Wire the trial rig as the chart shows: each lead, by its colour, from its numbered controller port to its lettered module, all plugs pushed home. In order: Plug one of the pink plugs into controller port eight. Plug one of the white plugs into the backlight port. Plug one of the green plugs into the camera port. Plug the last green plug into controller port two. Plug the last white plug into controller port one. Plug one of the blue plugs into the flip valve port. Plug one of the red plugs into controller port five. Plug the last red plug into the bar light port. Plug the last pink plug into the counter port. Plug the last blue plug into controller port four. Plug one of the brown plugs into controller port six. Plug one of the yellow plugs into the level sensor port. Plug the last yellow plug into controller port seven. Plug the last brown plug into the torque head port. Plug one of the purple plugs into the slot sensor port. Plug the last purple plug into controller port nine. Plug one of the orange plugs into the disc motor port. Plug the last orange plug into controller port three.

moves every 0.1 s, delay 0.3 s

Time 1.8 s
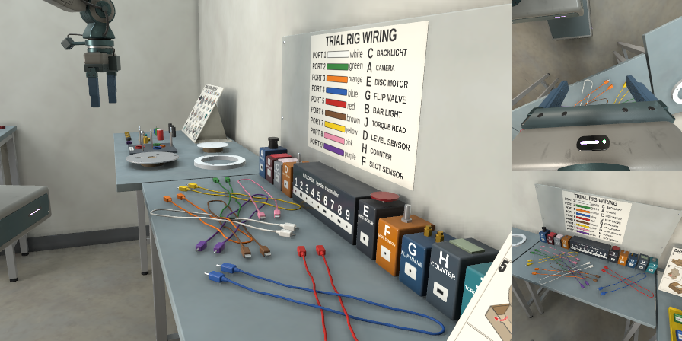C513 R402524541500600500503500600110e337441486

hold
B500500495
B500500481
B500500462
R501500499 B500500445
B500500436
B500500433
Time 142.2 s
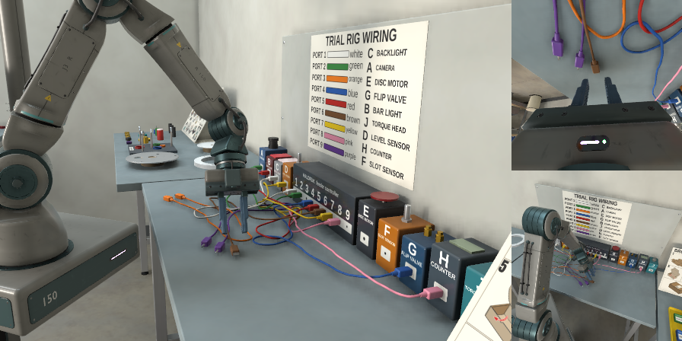C513 R491582461508587451599500515030e429466474

hold
R500500500
hold
hold
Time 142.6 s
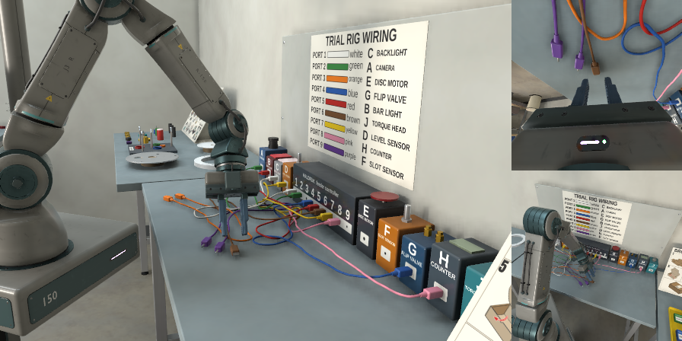C513 R491583461508587451599500515030e430466474

R500506500500496500495
R501513499500492500500
R501516499500493500500
R501516500
R500512500
R500508500
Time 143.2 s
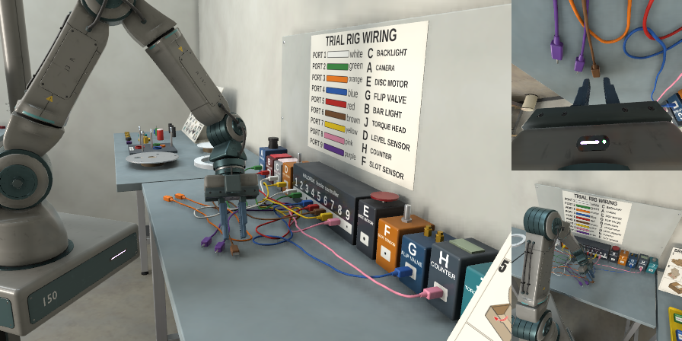C513 R491586461510587451598500520025e430467475

hold
hold
hold
R500500500500500500475
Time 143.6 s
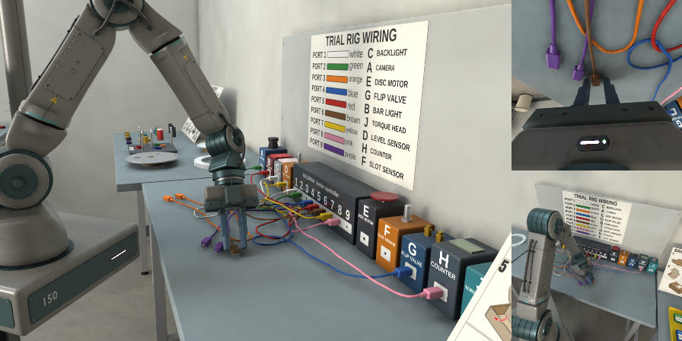C513 R491591461511587451597500523025e433469476

hold
hold
hold
hold
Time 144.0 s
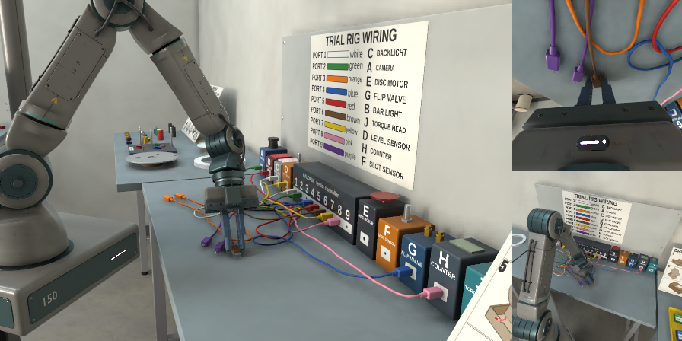C513 R491591461511587451597500523015e434469477

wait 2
R499492500
R498484499
R499475497500499500500
R502471495500497500500
R509473489500494500500
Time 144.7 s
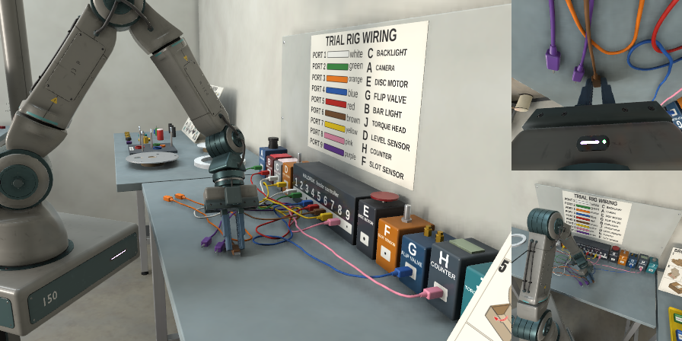C513 R491590461511587451597500523015e433468476

R515480482499490500500
R523489474500485500500
R529496469500482500500
R532500465500480500500
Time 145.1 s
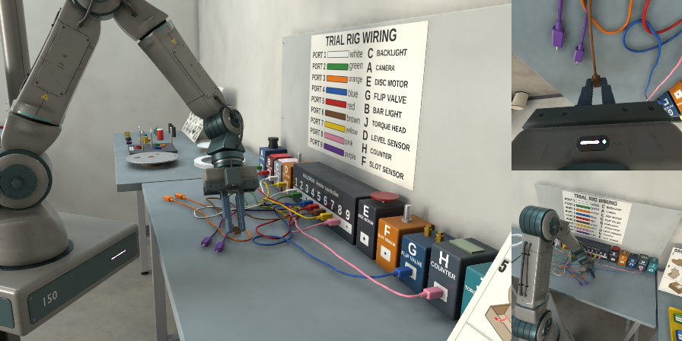C513 R492579459514587452596500527015e426464471

R533501465500479499500
R533500466500479499500
R533499466500479499500
R534500466500478499500
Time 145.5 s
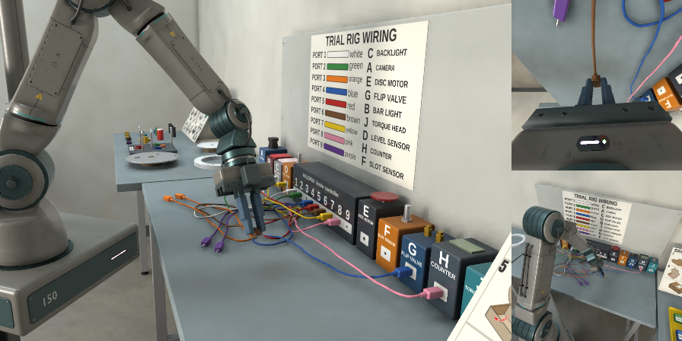C513 R503577447524587457587501550015e427463466

R534500465500478499500
R534499465500479500500
R534500466500479500500e512512452
R534500467500478500500e510515445
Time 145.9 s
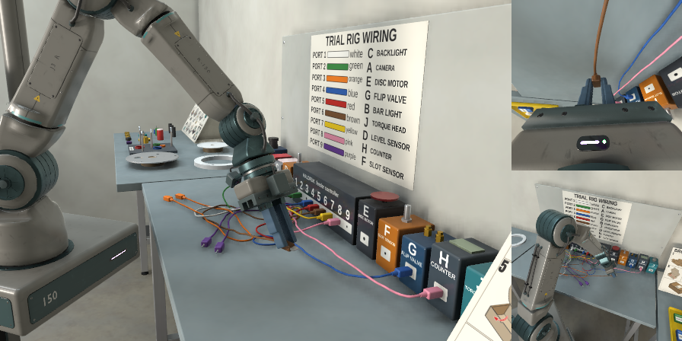C513 R517577432537587466567500574015e431465457

R533500466500478499500e508519442
R533500467500479499500e506525439
R534500467500479499500e505531438
R534499467500478500500
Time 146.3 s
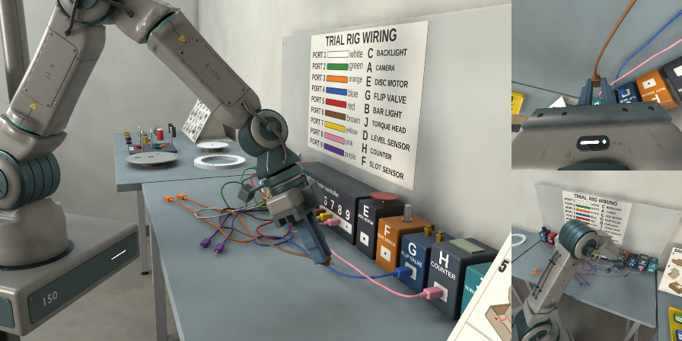C513 R531577418545587479542501591015e437470438

R534499467500478500500
R534500467500478499500
R534501468500479499500
R533504470500481499500
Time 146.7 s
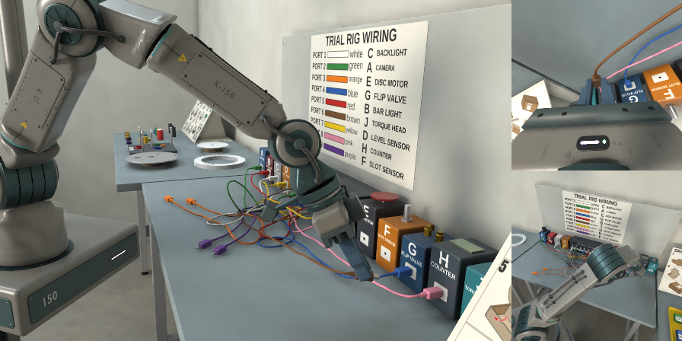C513 R545577404549587494512500599015e440483413

R531508475500483499500
R528512483500487499500
R524513490499491499500
R519511497499495499500
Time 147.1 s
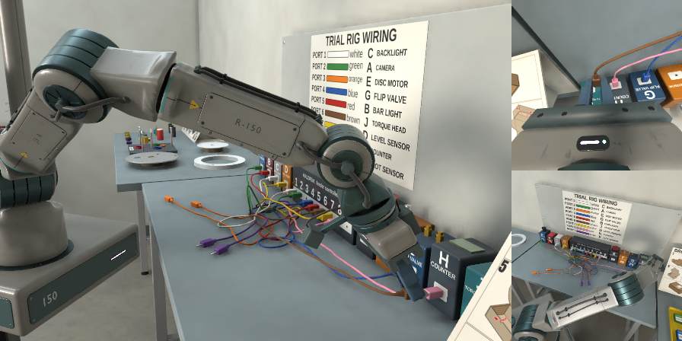C513 R559578390549587509483500598015e446504396

R514508501
R509504501
R505502501
hold
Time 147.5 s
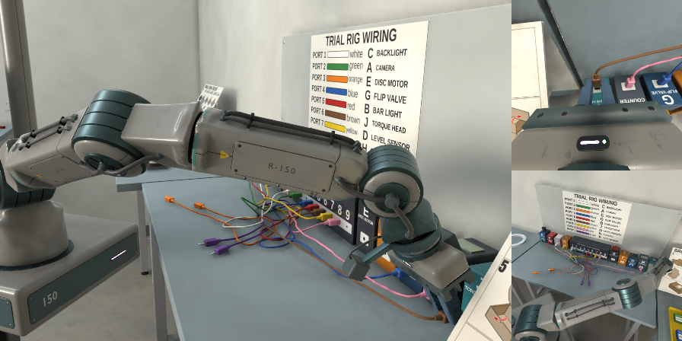C513 R569583386547587516468500595015e456521396

hold
hold
hold
hold
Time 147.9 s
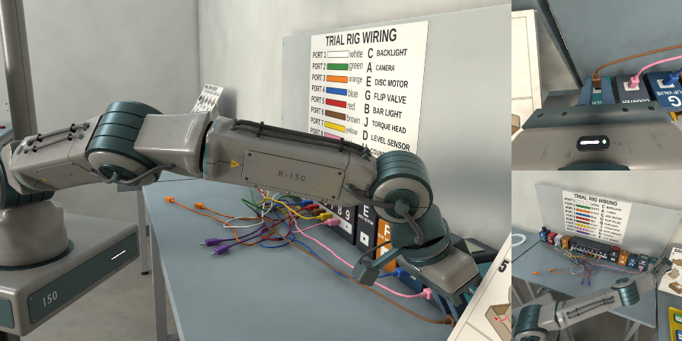C513 R571584386548587516469500595015e459524398

hold
R503499501
R505500503
R506501503
R505501501
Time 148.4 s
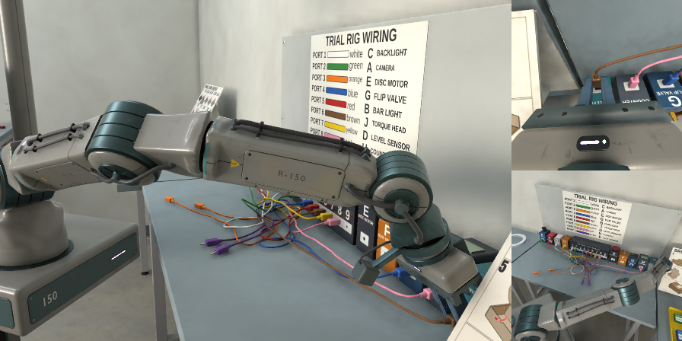C513 R571584386548587515469500595015e459523398

R505501501
R505501502
R507500502
R510499503
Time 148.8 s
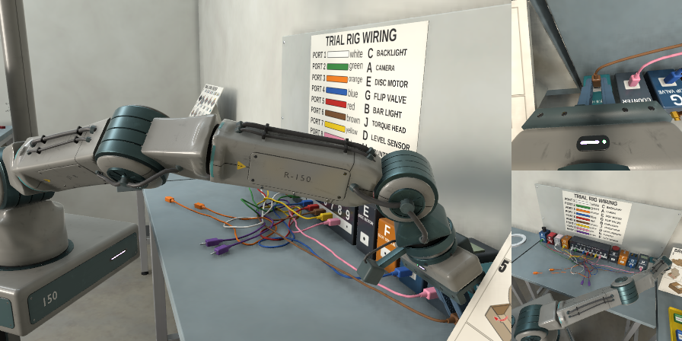C513 R573585387547587516469500595015e461525400

R511499504
R511499504
hold
R508499503
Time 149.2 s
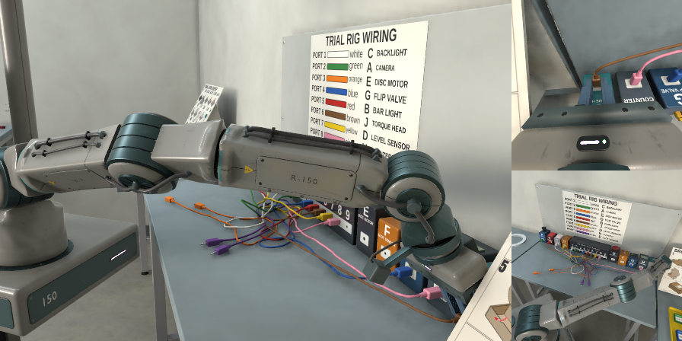C513 R575585387546587515469500595015e464529404

hold
hold
R504499502
R501499501501500497514
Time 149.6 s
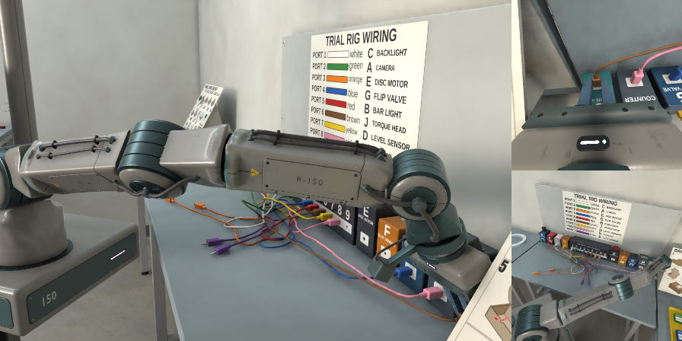C513 R576585388546588515469500595015e466531406

R501499501501500498512
hold
R500500499
R499499499
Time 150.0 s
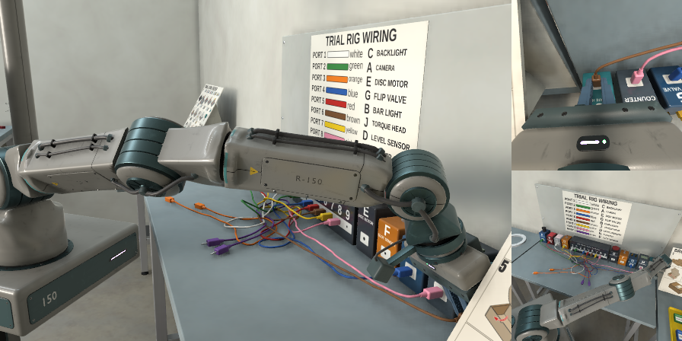C513 R576585388547587515469500595017e465529405

R496495498
R493490497
R488484497500502500500
R484482500500505500500
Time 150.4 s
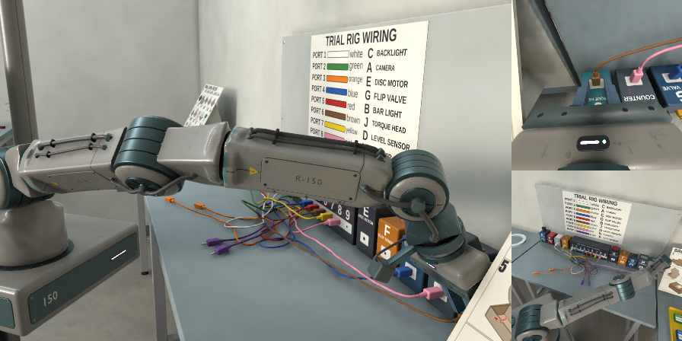C513 R577585388547587516468500595027e465529404

R478483507500510500500
R474488514500516500503e469450495
R469495523500524501500e472441511
R466500530500530501500e479437531
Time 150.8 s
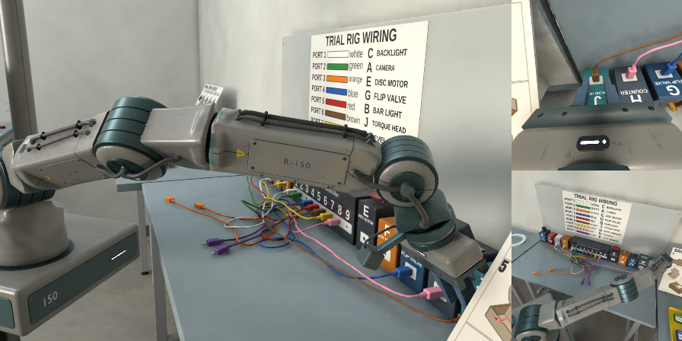C513 R572579387548587514472500596027e459520400

R462502533500533501500
R460503533500534501500
R459502532500535501500
R460502533501535501500
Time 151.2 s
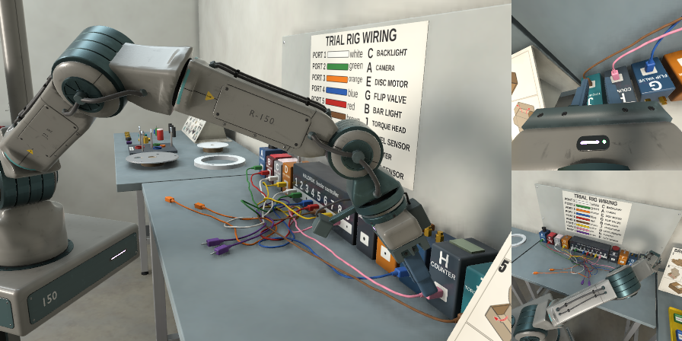C513 R560576396550586498504500600030e448496404

R459502534501535501500
R459502533500536501500
R459501534500536501500
R459502535500535501500e494493538
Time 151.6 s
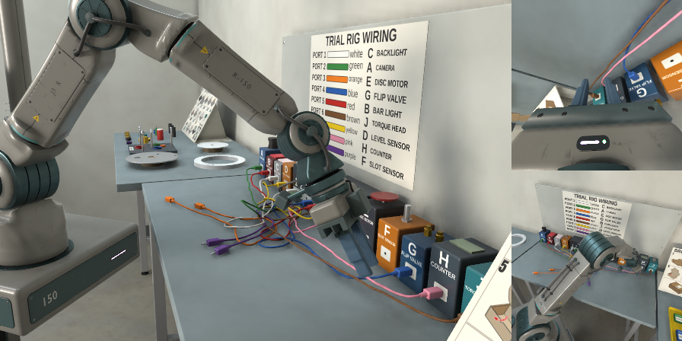C513 R544576410543587475550500586030e445477432

R458502536500535501500e495496530
R457503536499535502500
R458502538500535502500
R457502538500535502500
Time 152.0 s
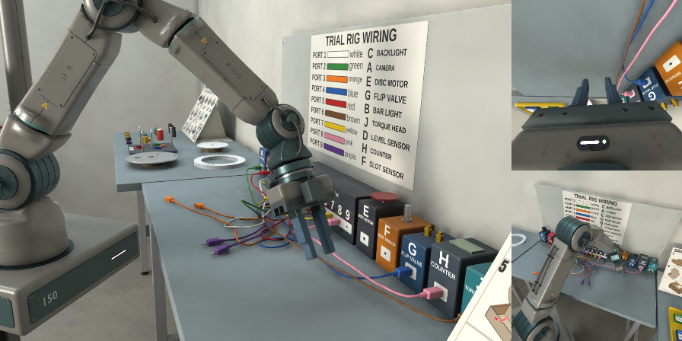C513 R527576423526587458586499551030e441471453

R457502539500535502500
R458502539500535502500
R459502539500535502500
R460503538500533501500
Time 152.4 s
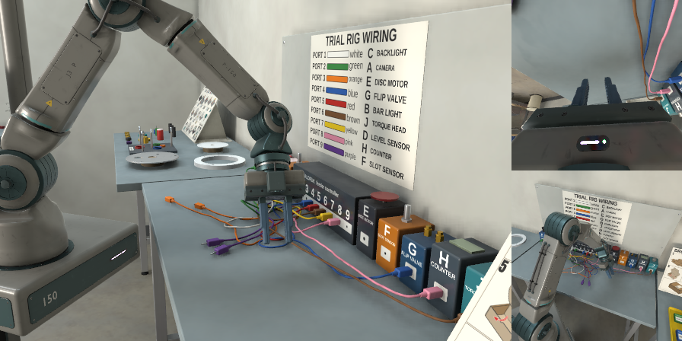C513 R509577438502587450600499503030e439470463

R466505533500528501500
R474507526501522502500
R484510517501514502500
R491511510500507501500
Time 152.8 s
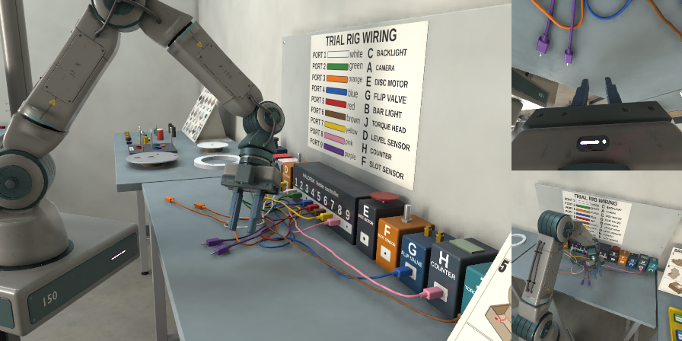C513 R492578454479587455589499455030e437470469

R496509505
R499506502
hold
R500501500
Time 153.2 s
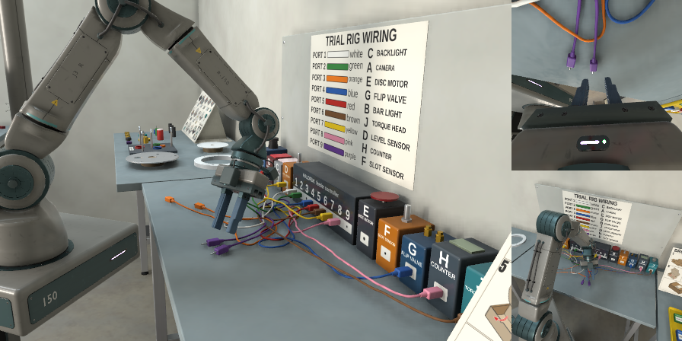C513 R484581461469586461577499436030e438471472

hold
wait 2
R500505500501504500500
R499510500501508500500
R499512499500509500500
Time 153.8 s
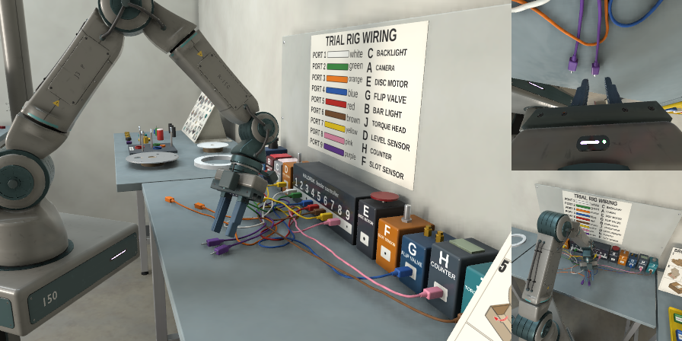C513 R484583462468586461577499436030e439471472

R499511500500508500500
R500513500500505500500
R500515499
R500512500
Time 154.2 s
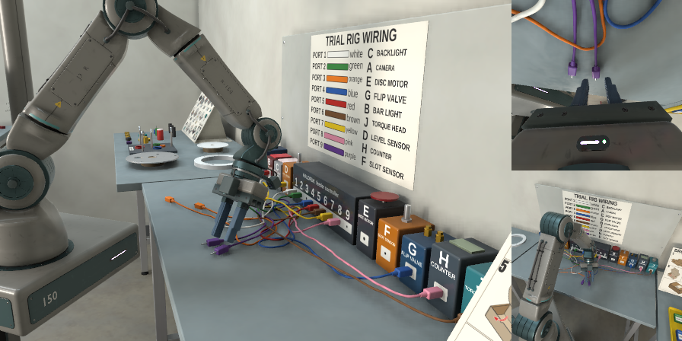C513 R484586462465587464571500430030e442473472

R500507500
R500503500
hold
R500502500500500500470
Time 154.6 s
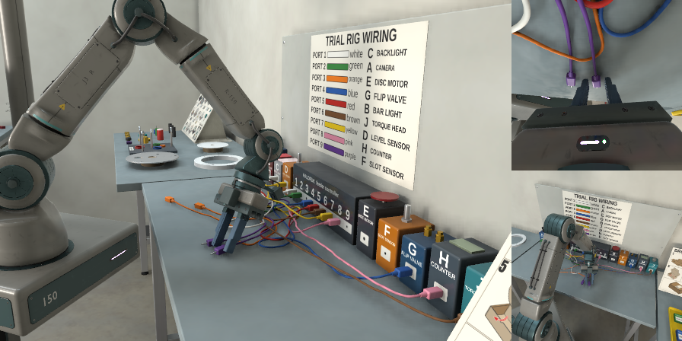C513 R483592462463587466568500427030e445476473

hold
hold
hold
hold
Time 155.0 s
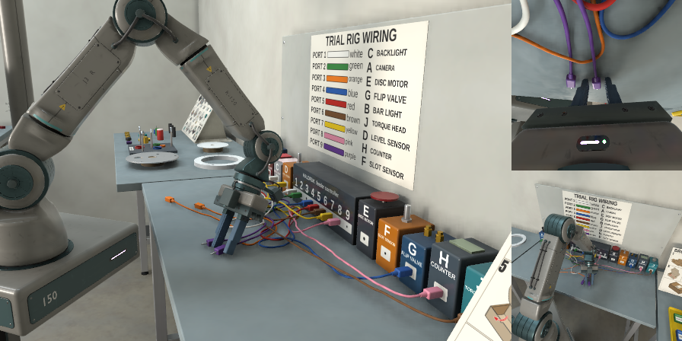C513 R484592462463587466568500427028e446476473

hold
R499494499
R498485499
R499473498500498500500e485487491
R501467497500495500500
R507470494500490500500
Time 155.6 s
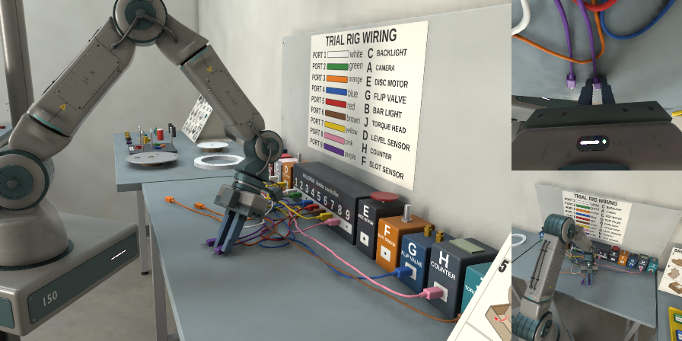C513 R484591462463586466568500427015e445476473

R513478492500484500500
R520489489500476500500
R524497486500470500500
R527501486500467500500
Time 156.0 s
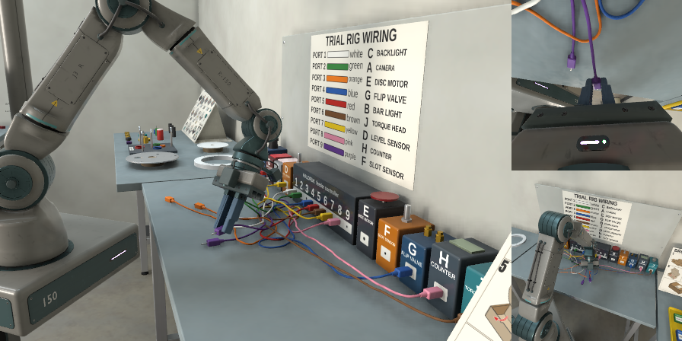C513 R484579460466587464573500432015e438470470

R529501486500466500500
R529501486500465499500
R529501486500465499500
R529500488500465499500
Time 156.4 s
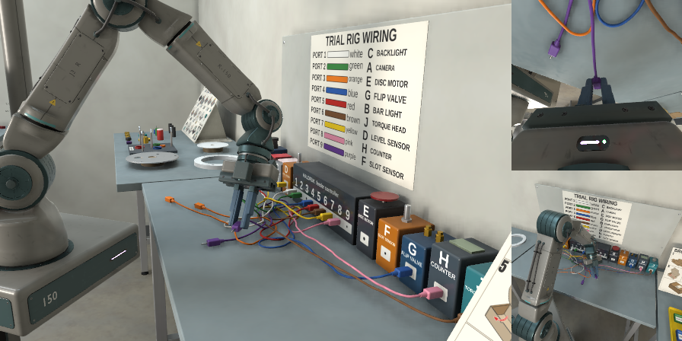C513 R494577455483587453594501466015e437469469

R530500489500465499500
R530500489500466499500
R530501489500466499500
R530501490500466499500
